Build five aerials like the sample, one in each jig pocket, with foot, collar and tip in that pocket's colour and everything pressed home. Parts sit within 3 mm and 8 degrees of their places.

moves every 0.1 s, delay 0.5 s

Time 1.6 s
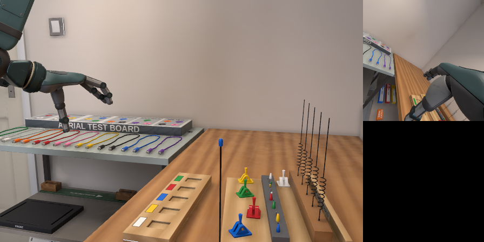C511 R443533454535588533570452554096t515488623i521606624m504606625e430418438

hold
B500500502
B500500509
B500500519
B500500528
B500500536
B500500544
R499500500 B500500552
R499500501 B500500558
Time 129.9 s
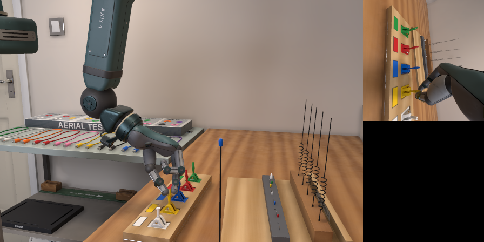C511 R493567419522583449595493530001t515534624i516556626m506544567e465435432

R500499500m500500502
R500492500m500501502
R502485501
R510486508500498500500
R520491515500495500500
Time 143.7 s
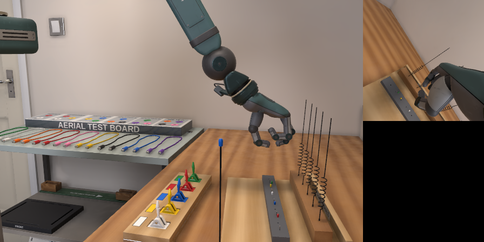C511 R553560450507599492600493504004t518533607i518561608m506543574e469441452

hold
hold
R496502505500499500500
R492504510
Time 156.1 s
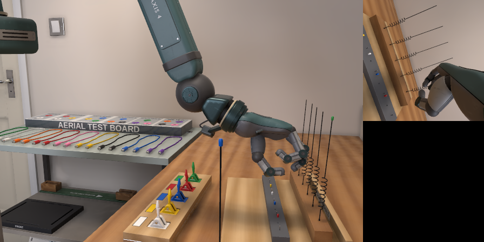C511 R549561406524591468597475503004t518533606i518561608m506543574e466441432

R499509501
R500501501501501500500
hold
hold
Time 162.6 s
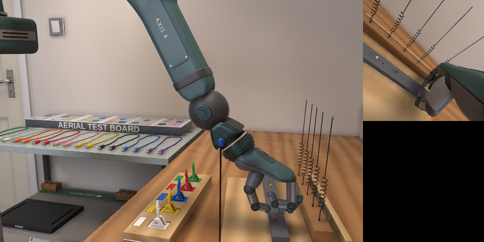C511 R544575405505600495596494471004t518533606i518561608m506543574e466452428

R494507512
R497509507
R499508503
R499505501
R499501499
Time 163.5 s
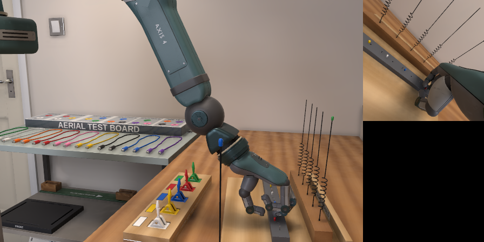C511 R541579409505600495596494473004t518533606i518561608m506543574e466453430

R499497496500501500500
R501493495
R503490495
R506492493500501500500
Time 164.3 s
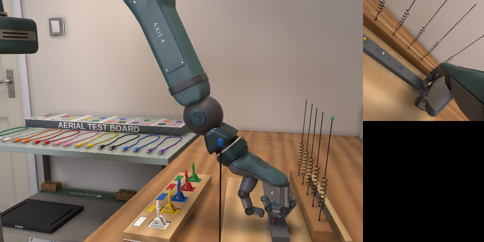C511 R541577406505600495596494471004t518533606i518561608m506543574e466451428

R499504501
R499509501
R500510502
R500507501
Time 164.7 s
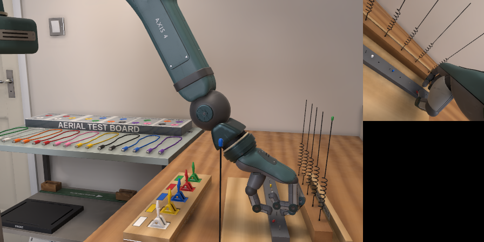C511 R544575403505600495595494470004t518533606i518561608m506543574e465452428

R499505501
R500503500
hold
R500500500
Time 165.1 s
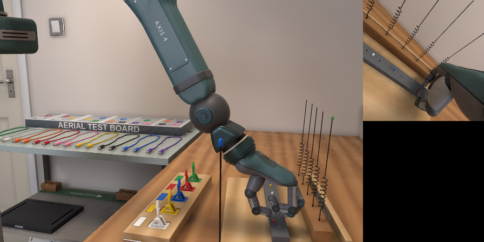C511 R543578404505600495595494470004t518533606i518561608m506543574e465455428

hold
hold
Rt500504500i501495500
hold
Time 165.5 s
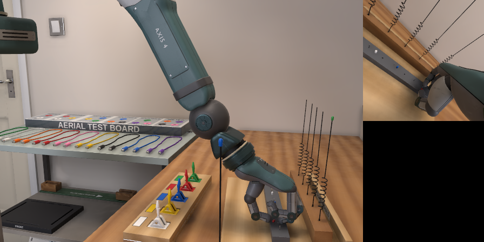C511 R543580404505600495595494471004t518533606i518561608m506543574e465456428

Ri501495500
Rt500502500i500495500
Ri500495500
Rt500502500
Rt500502500
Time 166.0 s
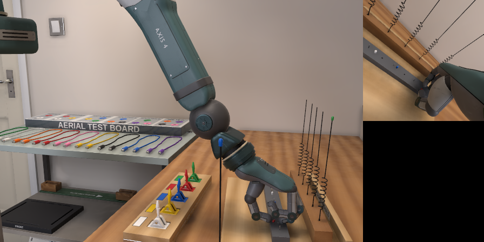C511 R543580404505600495595494471001t518535606i519558608m506543574e465456428

Rt500500499m500500499
Ri500499499m500500498
hold
Rt500501500m500500498
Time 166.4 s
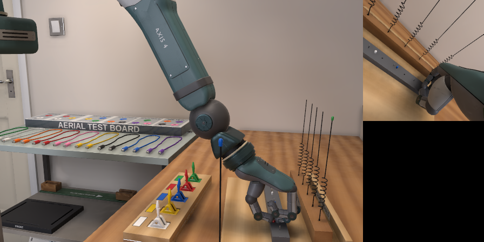C511 R543580404505600495595494471000t518538606i519552608m506543574e465456428

Ri500499500
R500499500
R500498500
R500496500
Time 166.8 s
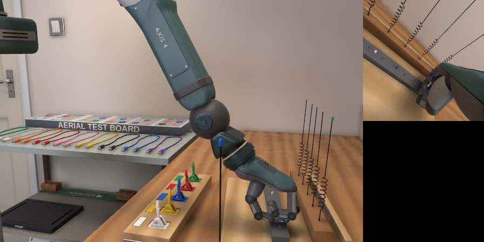C511 R543580404505600495595494471000t518537606i519552608m506543573e465456428

R500492500
R500490500
R500489500
R500491500
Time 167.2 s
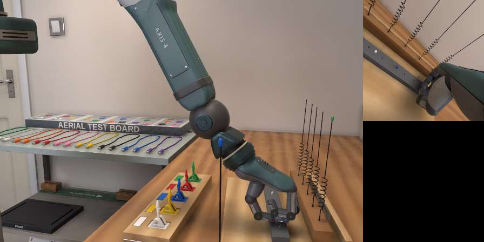C511 R543579404505600495595494471000t518537606i519552608m507543571e465456428

hold
R500498500
hold
R500500500
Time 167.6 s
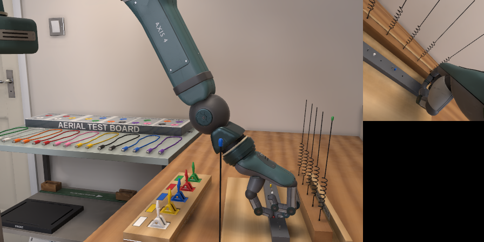C511 R543576404505600495595494471000t518537606i519552608m507543571e465452428

R500494500499499500500
R501483501498498500500
R502474503494494498500
R505469506488487496500
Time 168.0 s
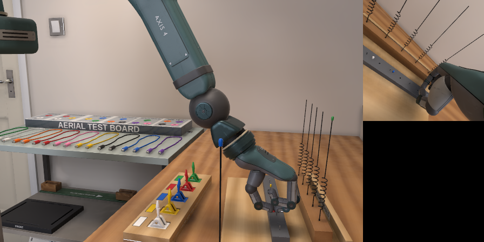C511 R543574404505600495595494471000t518537606i519552608m507543571e465450428

R507469507483483495500
R507470508481482495500
R508472510480482495500
R508473510480483494500
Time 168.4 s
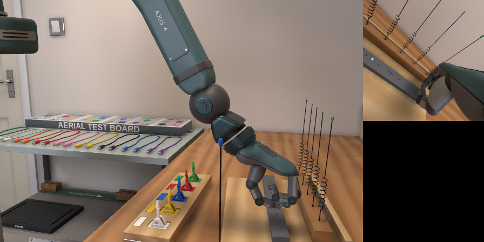C511 R544569404506600493596492473000t518537606i519552608m507543571e465444429

R509474510479484494500
R509475511478484494500
R509474511478485494500
R508474511478486494500
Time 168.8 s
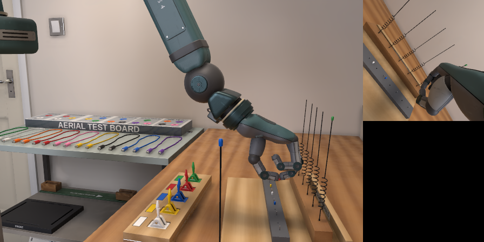C511 R547554407520592467598481505000t518537606i519552608m507543571e465435432

R508474511477487494500
R508475511476488493500
R509476511476489493500
R510476512476490493500
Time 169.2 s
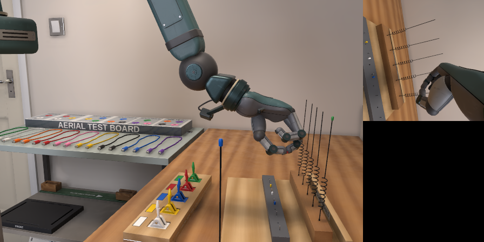C511 R551544410536578448592479532000t518537606i519552608m507543571e465429436

R514480510477491493500
R521488506480493494500
R524496501486496496500
R522502496493499498500
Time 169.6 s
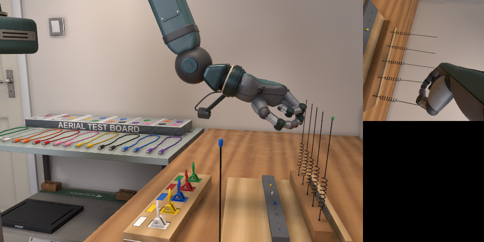C511 R556531414554552434582486555000t518537606i519552608m507543571e465426440

R515504496
R506502498
hold
R500500501
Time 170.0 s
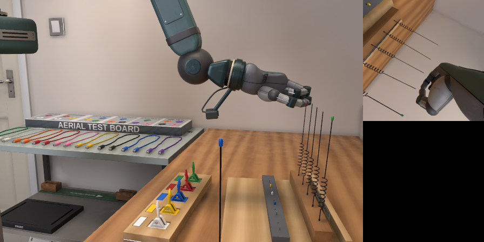C511 R564523418565524428574498567000t518537606i519552608m507543571e466431442

hold
R500500499
R499500497
R498501496
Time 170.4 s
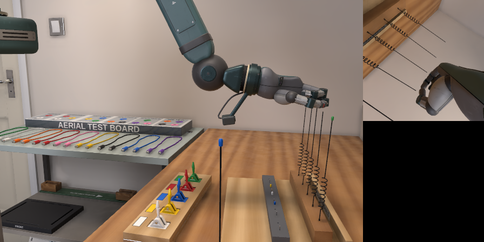C511 R569524416566521428574500567000t518537606i519552608m507543571e467434442

R498502495500501500500
R499502496
R499502498
hold
hold
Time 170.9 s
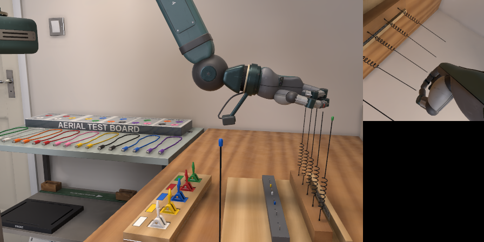C511 R569524415566521428574500567000t518537606i519552608m507543571e467434442

R500500500
hold
hold
R500501500
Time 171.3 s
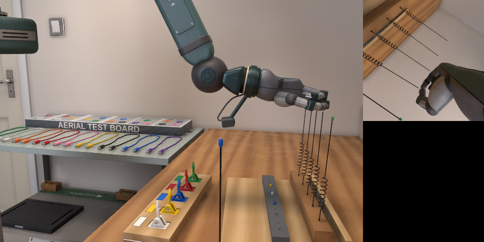C511 R568525414565521427575500566000t518537606i519552608m507543571e467435441

hold
R500501500
R500502500
R500503500
hold
R500501500
R500501500
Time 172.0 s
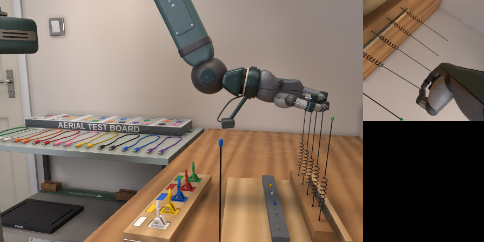C511 R568526414565521427575500566000t518537606i519552608m507543571e467435441

hold
hold
hold
hold
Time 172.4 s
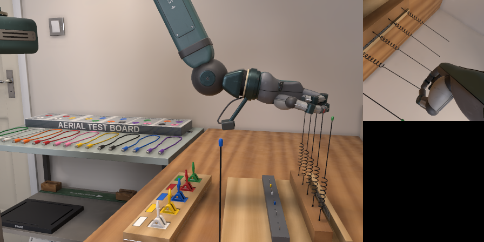C511 R568526414565521427575500566000t518537606i519552608m507543571e467436441

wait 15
Rt500501500i500499500
Rt500498500i500502500
Rt500496500i500504500
Rt500494501i499509500m500500501
Rt500497500m500500502
hold
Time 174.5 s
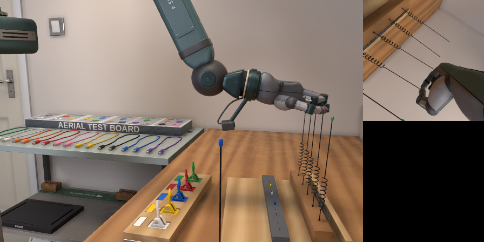C511 R568527414565521427575500566000t518537606i519552608m507543571e467436441

hold
Rm500500501
hold
R498498500
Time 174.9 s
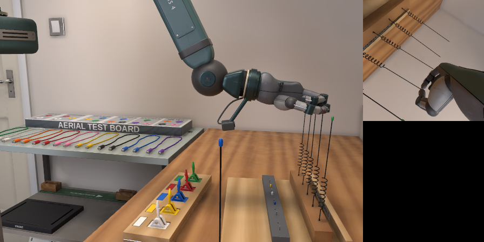C511 R568527414565521427575500566002t518533607i519558608m507543572e467436441

R494492502
R487489503502500500500
R478495506505501501500
R475506507511502503500
R482518506519504506500
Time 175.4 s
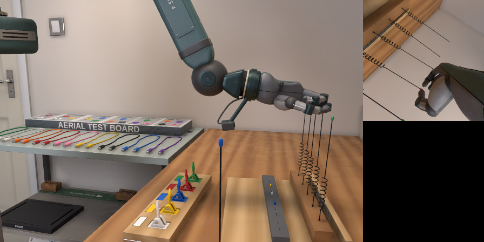C511 R568526414565521427575500566004t518533606i518561608m507543574e467436441

R490527504524506507500
R493532502526508508500
R494532503526510508500
R494531503526511508500
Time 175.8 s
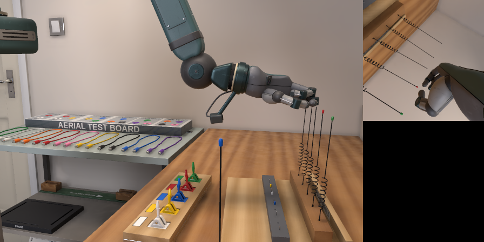C511 R560525416563529428576496565004t518533606i518561608m507543574e466429442

R494532504525512508500
R494532504524513508500
R495531503524514508500
R495531503523515508500
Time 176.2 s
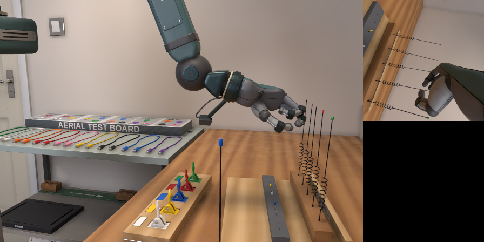C511 R556539418551561439584482552004t518533606i518561608m507543574e466431441

R495532503522516508500
R495532503522517508500
R495531503520517508500
R496529502518516508500
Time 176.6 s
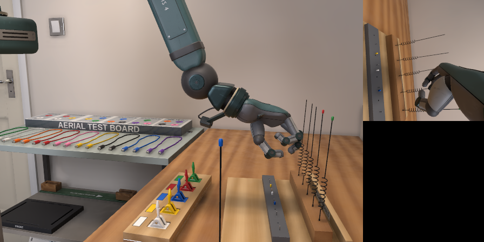C511 R552554420531585459594478527004t518533606i518561608m507543574e467437440

R498523501514514506500
R499512500508508503500
hold
hold
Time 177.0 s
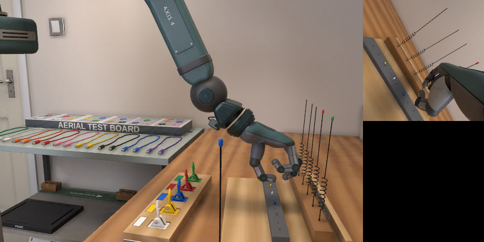C511 R549569422513598484599487496004t518533606i518561608m507543574e468446438

R499501505500499500500
R498503509500498500500
R498507508
R499509504
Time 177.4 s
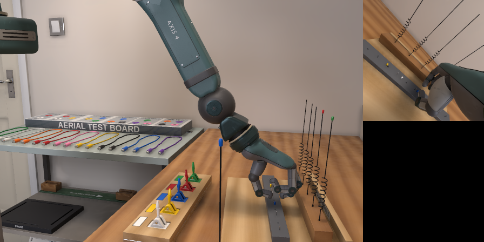C511 R549576423505600496598494482004t518533606i518561608m507543574e468452438

R499507501
R499504500
R499501499
R498500498
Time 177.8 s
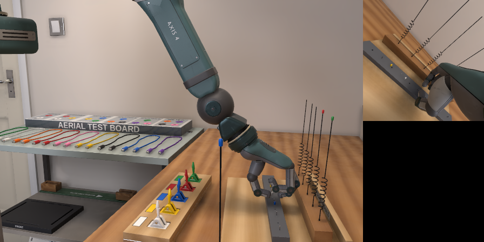C511 R548577426505600496598494483004t518533606i518561608m507543574e469453439

R497499497
R496498497500500500500
R496498498
R497497498500501500500
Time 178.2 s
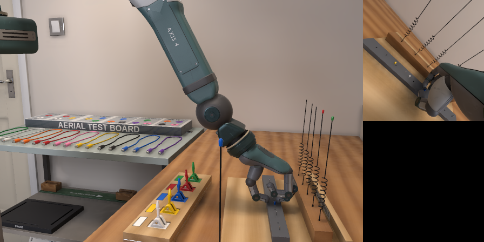C511 R547579426505600496598494483004t518533606i518561608m507543574e469455439

R499493497
R501490496
R504493495
R506497494500501500500
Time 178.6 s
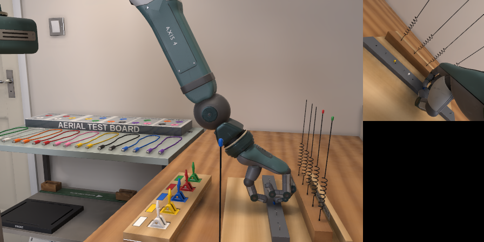C511 R546579425505600495598494483004t518533606i518561608m507543574e468453438

hold
hold
R500499500
hold
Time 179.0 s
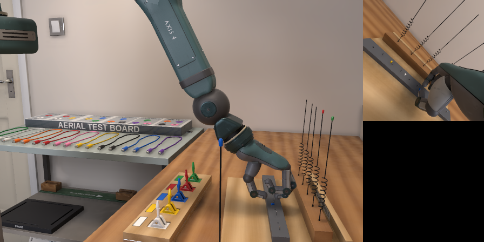C511 R547576423505600495598494482004t518533606i518561608m507543574e468451438

R500501500
R500505501503504499500
R500508502507508498500
R500509502506507499500
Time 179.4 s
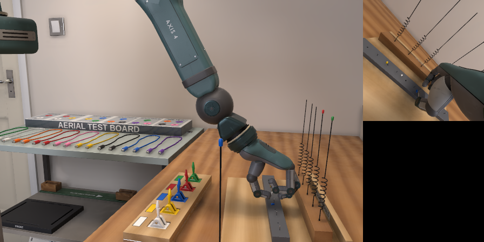C511 R547575422505600496598494481004t518533606i518561608m507543574e468451437

R500508502504504499500
R500505501502502499500
R500503500
hold
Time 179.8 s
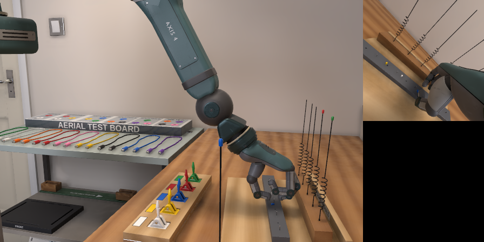C511 R548577423507600500597494475004t518533606i518561608m507543574e468453437

hold
Rt500502500i500497500
Rt500505500i500495500
Ri501495500
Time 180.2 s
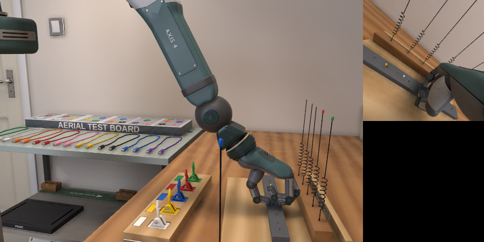C511 R548580423507600503596494471004t518533606i518561608m507543574e468456437

Ri501495500
Ri501495500
Rt500501500i500495499
Rt500502500
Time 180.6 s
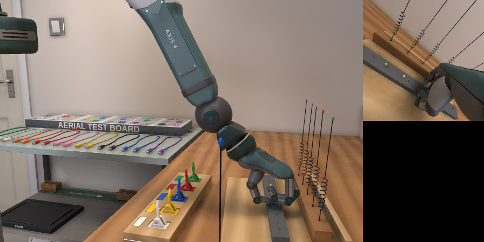C511 R548580423507600503596494471001t518535606i518558608m507543574e468456437

Rt500499500i500499500
Ri500499499m500500499
Rm500500498
Rt500501499
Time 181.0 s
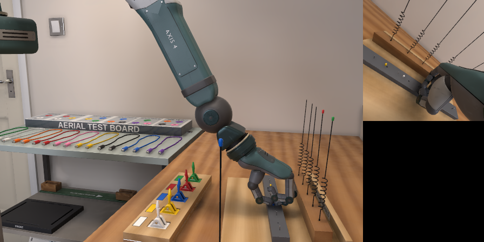C511 R548580423507600503596494471000t518538606i519553608m507543574e468456437

Rt500501500i500499500
hold
R500499500m500500499
R500498500
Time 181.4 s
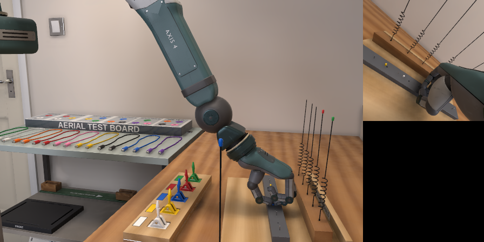C511 R548580423507600503596494471000t518537606i519552608m507543573e468456437

R500495500
R499491500i500499499
R500489500
R500489500
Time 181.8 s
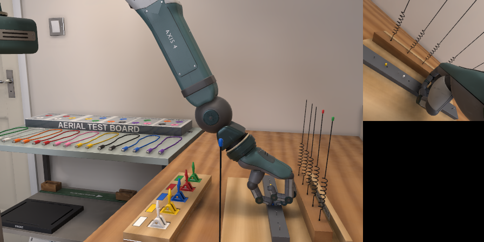C511 R548580423507600503596494471000t518538606i519552608m507543572e468455437

R500492500
hold
hold
R500489501499498500500
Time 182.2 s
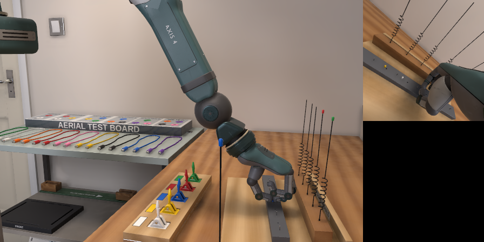C511 R548576423508600503596494471000t518538606i519552608m507543571e468452437

R502476502496496498500
R505470504490490495500
R506470506484484494500
R507472507481482493500
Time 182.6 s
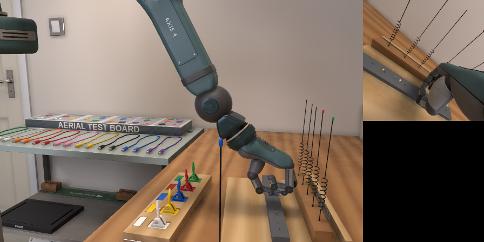C511 R548574423507600503596494471000t518538606i519552608m507543571e468450437

R508474508480482492500
R507475508479483491500
R507475508479484491500
R507475508478484492500
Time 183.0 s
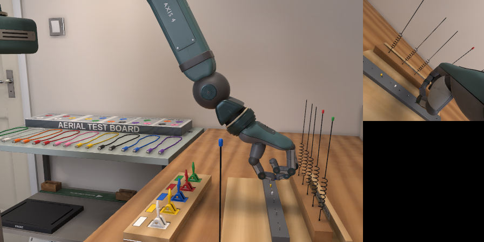C511 R550563424514599491598485487000t518538606i519551608m507543571e468440439

R507475508477485492500
R507475508477486491500
R507476508477487491500
R506476508476489491500
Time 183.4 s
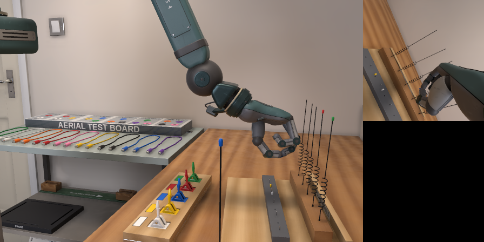C511 R554551427532589467594473520000t518538606i519551608m507543571e467434442

R507475508475489490500
R507476508475491490500
R508477507475492490500
R513481505476494490500
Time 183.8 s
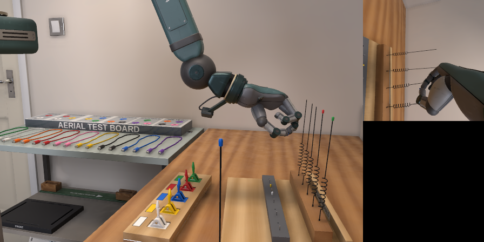C511 R557539429551568448584474548000t518538606i519551607m507543571e467430445

R520486503478495491500
R523495499486498494500
R520503496494500498500
R511503497
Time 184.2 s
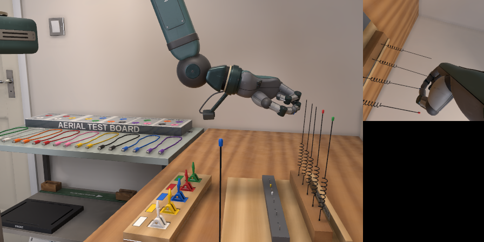C511 R561527432568537437572484568000t518538606i519551607m507543571e467429448

hold
R500500501
hold
hold
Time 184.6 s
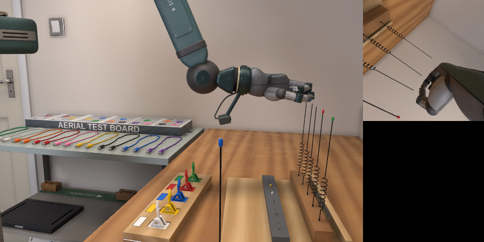C511 R570524432573516433568494573000t518538606i519551607m507543571e468436449

R499500498
R499499496
R499500495
R499502496500501499500
